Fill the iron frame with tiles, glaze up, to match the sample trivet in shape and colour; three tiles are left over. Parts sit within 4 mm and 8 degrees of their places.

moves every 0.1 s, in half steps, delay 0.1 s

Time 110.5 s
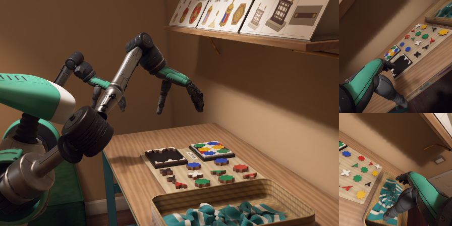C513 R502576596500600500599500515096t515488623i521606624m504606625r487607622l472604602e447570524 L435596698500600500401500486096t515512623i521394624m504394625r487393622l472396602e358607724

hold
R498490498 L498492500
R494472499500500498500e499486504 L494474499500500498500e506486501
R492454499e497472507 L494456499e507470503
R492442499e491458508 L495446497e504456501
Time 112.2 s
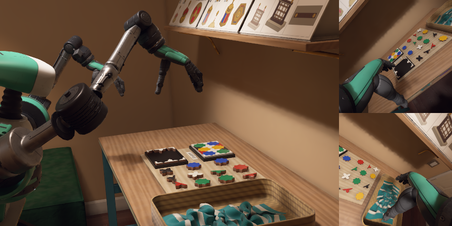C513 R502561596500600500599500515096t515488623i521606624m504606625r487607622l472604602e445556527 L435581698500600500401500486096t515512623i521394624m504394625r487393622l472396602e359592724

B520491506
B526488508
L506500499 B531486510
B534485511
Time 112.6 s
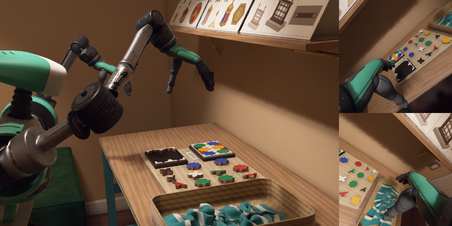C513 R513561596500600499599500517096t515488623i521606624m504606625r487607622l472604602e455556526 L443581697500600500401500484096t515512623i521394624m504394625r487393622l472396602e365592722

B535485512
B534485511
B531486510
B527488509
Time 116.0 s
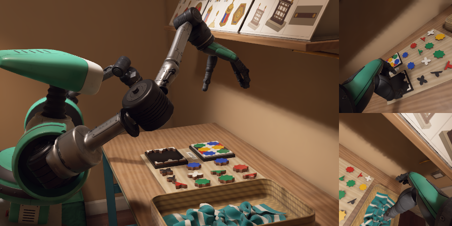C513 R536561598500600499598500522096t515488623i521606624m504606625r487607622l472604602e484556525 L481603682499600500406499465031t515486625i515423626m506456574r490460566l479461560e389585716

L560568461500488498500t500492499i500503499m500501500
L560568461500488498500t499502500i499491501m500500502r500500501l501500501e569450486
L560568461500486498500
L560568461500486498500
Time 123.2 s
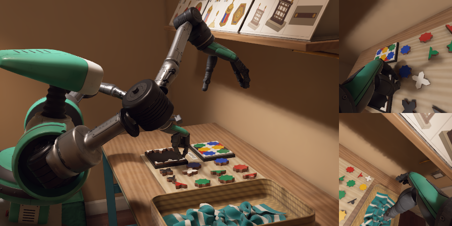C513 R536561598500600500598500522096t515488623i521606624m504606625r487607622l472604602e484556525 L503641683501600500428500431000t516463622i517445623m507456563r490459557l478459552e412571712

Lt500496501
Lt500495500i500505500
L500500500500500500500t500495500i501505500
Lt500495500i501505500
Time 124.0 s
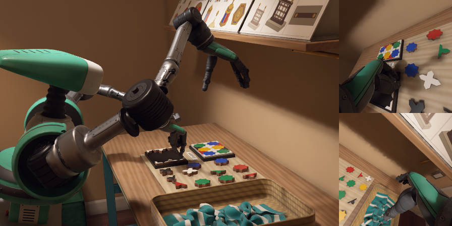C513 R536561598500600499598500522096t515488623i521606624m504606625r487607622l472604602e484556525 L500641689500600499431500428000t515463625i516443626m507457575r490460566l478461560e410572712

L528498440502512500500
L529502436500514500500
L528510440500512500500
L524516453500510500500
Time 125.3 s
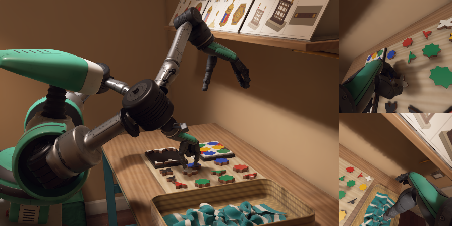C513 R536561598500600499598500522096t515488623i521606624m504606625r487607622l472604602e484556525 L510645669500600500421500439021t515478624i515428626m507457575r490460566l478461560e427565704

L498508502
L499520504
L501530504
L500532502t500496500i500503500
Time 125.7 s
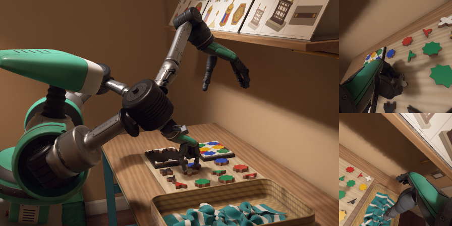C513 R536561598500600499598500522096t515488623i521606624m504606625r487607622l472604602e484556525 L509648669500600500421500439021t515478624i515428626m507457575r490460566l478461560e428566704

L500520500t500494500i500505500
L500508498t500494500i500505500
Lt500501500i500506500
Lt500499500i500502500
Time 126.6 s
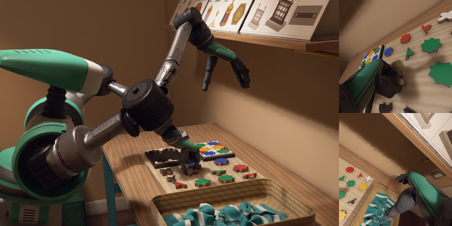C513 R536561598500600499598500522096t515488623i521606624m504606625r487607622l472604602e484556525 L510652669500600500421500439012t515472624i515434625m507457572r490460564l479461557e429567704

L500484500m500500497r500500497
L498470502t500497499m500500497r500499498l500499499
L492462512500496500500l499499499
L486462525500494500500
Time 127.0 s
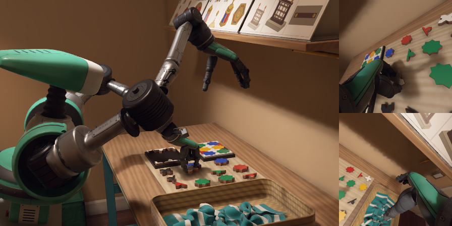C513 R536561598500600499598500522096t515488623i521606624m504606625r487607622l472604602e484556525 L510649669500600500421500439013t515473624i515433625m507457568r490460560l479460554e428566704

L479468542500492500500e454510525
L474476558500488500500
L468486569500486500500
L463492578500486500500t500495499m500499499r499499499
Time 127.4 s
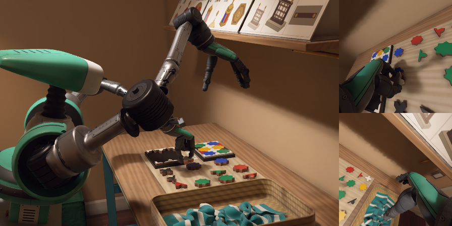C513 R536561598500600500598500522096t515488623i521606624m504606625r487607622l472604602e484556525 L505642678500600500425500433013t515473624i515433625m507457568r490459560l478460554e419568709

L462498580500484500500
L462500580500484500500
L462500580500484502500t500494499i501506499
L462500580500484502500t500492499i501507499m500500499r500499499l501500499
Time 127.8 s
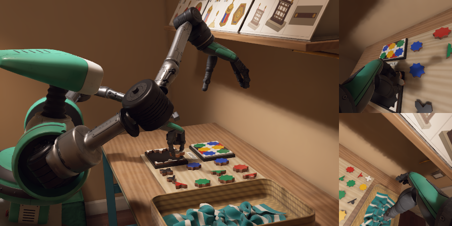C513 R536561598500600500598500522096t515488623i521606624m504606625r487607622l472604602e484556525 L497641696500600500434500425013t515473624i515433625m507456567r490458559l478459554e404576714

L462500582500482500500t501491498i502508498m500500498r500499498l500499498
L462502580502482500500t501490498i502509498m500500497r500499498
L464506571502486502500t501490497i501511497r500499498
L471510562500488502500m500499498
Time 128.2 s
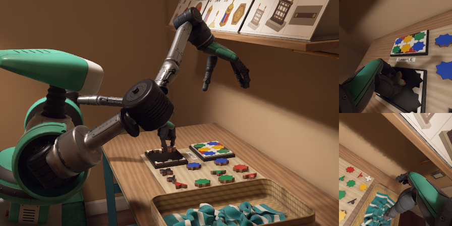C513 R536561598500600500598500522096t515488623i521606624m504606625r487607622l472604602e484556525 L489641713500600500444500417013t515472624i516433625m507456565r490457557l478459552e391588716

L478514549500490500500
L485516531502494500500t501492498i502508498r500500499l501500499
L493510516502496500500t501493498
Lt501496499i501504499m500500501r500501500l501500500
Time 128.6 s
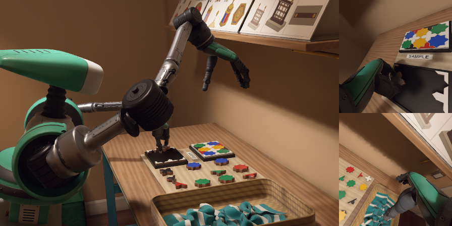C513 R536561598500600500598500522096t515488623i521606624m504606625r487607622l472604602e484556525 L484644724500600500450500414013t515472624i515434625m507455563r490457556l478458551e386597715

L500498500t500496499m500501502r500501502l500500502
Lm500501503l500501502
Lr500500502
hold
hold
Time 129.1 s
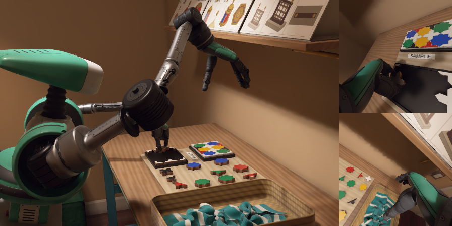C513 R536561598500600499598500522096t515488623i521606624m504606625r487607622l472604602e484556525 L484644725500600500451500413013t515473624i515433625m507456566r490458558l478459553e386597715

hold
hold
L500500498
hold
hold
L500498500
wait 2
L501500496
L504502491
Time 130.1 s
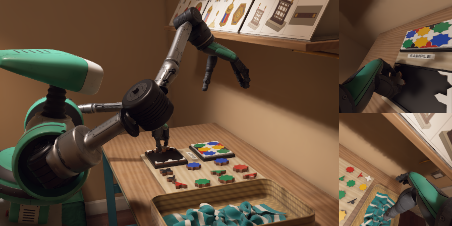C513 R536561598500600499598500522096t515488623i521606624m504606625r487607622l472604602e484556525 L484644725500600500451500413013t515473624i515433625m507456566r490458559l478459553e386597715

L504502489
L501504492
L499508496
L500510500
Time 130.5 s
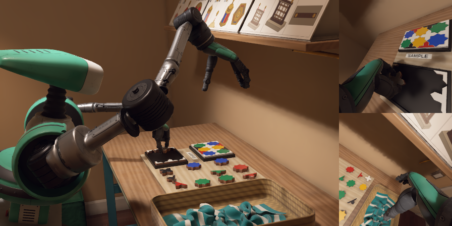C513 R536561598500600499598500522096t515488623i521606624m504606625r487607622l472604602e484556525 L484645723500600500450500413013t515473624i515433625m507456566r490458559l478459553e387595716

L500510500
L500510500
L500510500
L500510500
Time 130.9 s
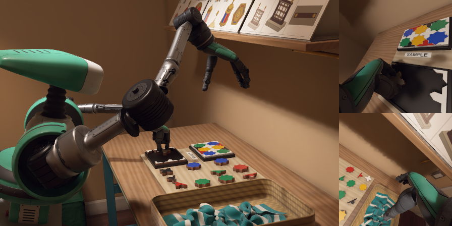C513 R536561598500600499598500522096t515488623i521606624m504606625r487607622l472604602e484556525 L484648723500600500450500413013t515473624i515433625m507456566r490458559l478459553e387595716

L500510500
L500508500
L500504500
hold
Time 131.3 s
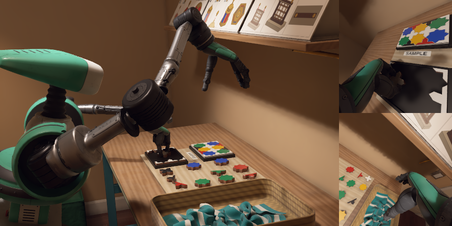C513 R536561598500600499598500522096t515488623i521606624m504606625r487607622l472604602e484556525 L485650723500600500450500413013t515473624i515433625m507456566r490458559l478459553e387595716

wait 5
Lt501496499m499500501l501500501
Lt501497500i500503500m500500501
L498502500t500499500i500501500l500500501
Lt499500500i500499500m500500499l499500499
L500504500t500501500i500498500m500500499
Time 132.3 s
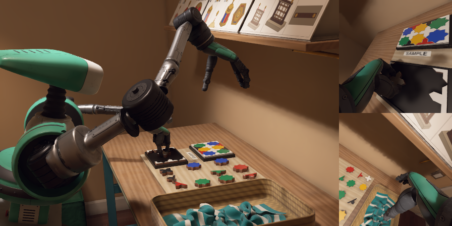C513 R536561598500600500598500522096t515488623i521606624m504606625r487607622l472604602e484556525 L485650723500600500450500413014t515473624i515433625m507456566r490458559l479459554e387595716

Lt500502500i500498500l500500499
Lt500503500i500497500
Li500497500
Lt500504500i500496500
hold
Lt500504501
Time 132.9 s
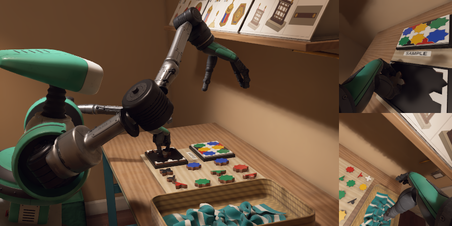C513 R536561598500600500598500522096t515488623i521606624m504606625r487607622l472604602e484556525 L485650723500600500450500413017t515475623i516431624m507456566r490458559l478459553e387595716

Lt500504501i500497501
Le500506498
L500504498t500505501e500512498
Le500514498
Re502500500 Li499498500e500526498
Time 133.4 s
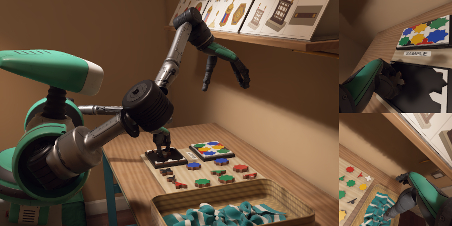C513 R536561598500600499598500522096t515488623i521606624m504606625r487607622l472604602e484557525 L485650723500600500451501413018t515476624i516430625m507456566r490458559l478459553e387596716

L500502498t499505500i499497500e501536496
L500492498e501530496
L500478498t500501500i500500501m500500503r500500502l501500502e502510500
L510466490500504500500t500499500i500501500m500501505r500502503l500500503e507488503
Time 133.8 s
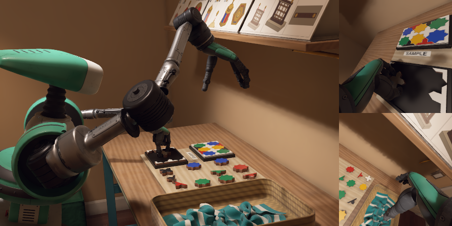C513 R536561598500600499598500522096t515488623i521606624m504606625r487607622l472604602e484557525 L484649723500600500451500413024t514480624i515427625m507456566r490458559l478460553e387602715

L518468478500508500500m500500506r500502504l500500503e519494503
L532470466500514500500m500500505r500501504l500500503e532534498
L544480449498522500500
L560486438500528500500r500500502
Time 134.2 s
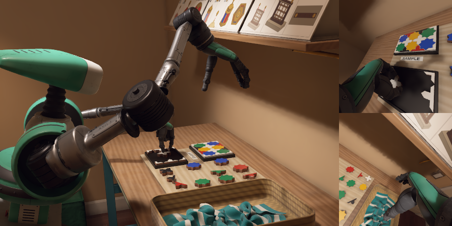C513 R536561598500600499598500522096t515488623i521606624m504606625r487607622l472604602e484557525 L489643717500600500444500417022t515479624i515428625m507456573r490460564l478460557e391604715

L567492429502530500500m499500501r500500502l501500501
L570494424500532500500
L570496424500532498500
L570498424500532498500l500501501
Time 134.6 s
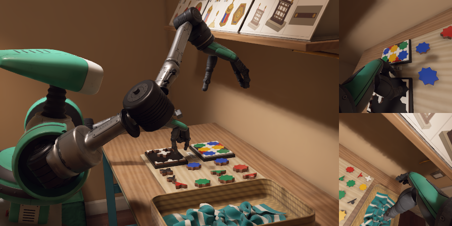C513 R536561598500600499598500522096t515488623i521606624m504606625r487607622l472604602e484557525 L504641702499600500426499432022t515479624i515428625m506456574r490460566l479460558e407619711

L568500427500532498500
L568500427500532498500
L568498427500532498500l500500501
L568498427500532498500
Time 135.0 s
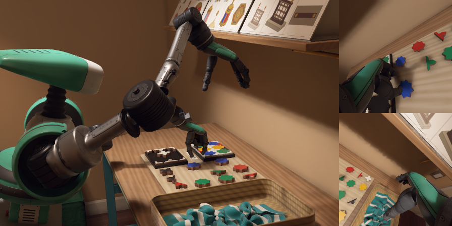C513 R536561598500600499598500522096t515488623i521606624m504606625r487607622l472604602e484557525 L517641688499600500414499449022t515479624i515428625m506456574r490460566l478461559e423624704

L568498427500532498500
L568500427500532498500
L568500427500532498500
L568500427500530498500
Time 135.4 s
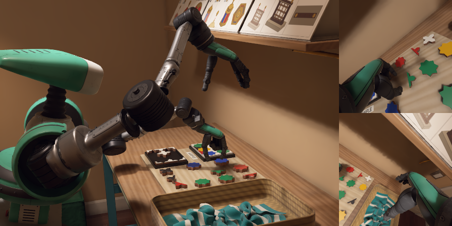C513 R536561598500600499598500522096t515488623i521606624m504606625r487607622l472604602e484557525 L535641670499600500403499475022t515479624i515428625m506456574r490460566l478461560e437625695

L566500427500530498500
L566500427500532498500
L568500427498532498500
L568500427498532498500
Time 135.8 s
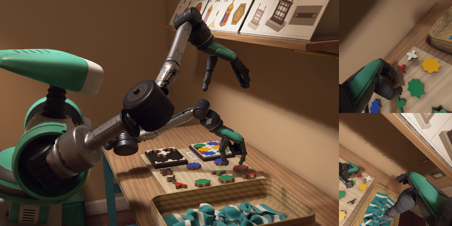C513 R536561598500600499598500522096t515488623i521606624m504606625r487607622l472604602e484557525 L550641653499600501400499499022t515479624i515428625m506456574r490460566l478461560e451622683

L568502427500530498500
L561506434500528498500e544460439
L555510441498524498500e537458445
L543516458498518498500e526468451
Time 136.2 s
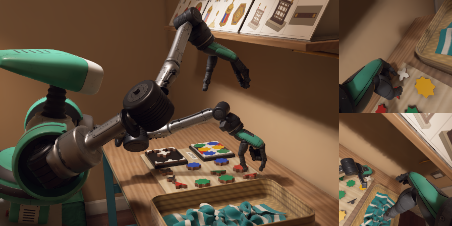C513 R536561598500600499598500522096t515488623i521606624m504606625r487607622l472604602e484557525 L564642638499600501402499522022t515479624i515428625m506456574r490460566l478461560e462615669

L529520470500514498500
L516514485
L506508497498502498500
hold
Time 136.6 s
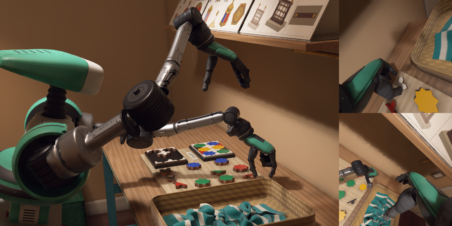C513 R536561598500600499598500522096t515488623i521606624m504606625r487607622l472604602e484557525 L570645632500600501405499530022t515479624i515428625m506456574r490460566l478461560e467609659

hold
hold
hold
L497502509500498500500
L497506517500496500500
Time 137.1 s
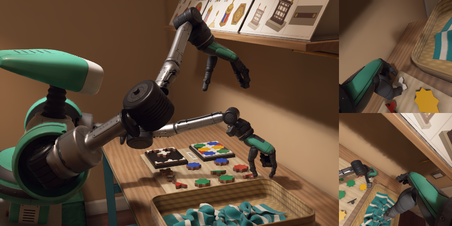C513 R536561598500600499598500522096t515488623i521606624m504606625r487607622l472604602e484557525 L570645632500600500405500530022t515479624i515428625m506456574r490460566l478461560e467609660

L499512514
L501516506
L500524500
L500530498t500498500i500502500
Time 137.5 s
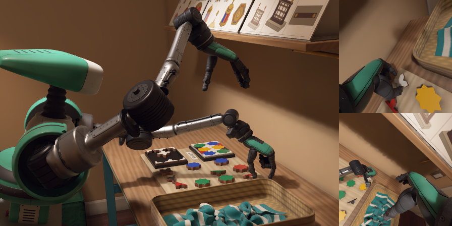C513 R536561598500600499598500522096t515488623i521606624m504606625r487607622l472604602e484557525 L570648635500600500404500529022t515479624i515428625m506456574r490460566l478461560e466611661

L500522500t500496500i500504500
L500508500t500496500
Lt500496500i500504500
Lt500496500i500504500
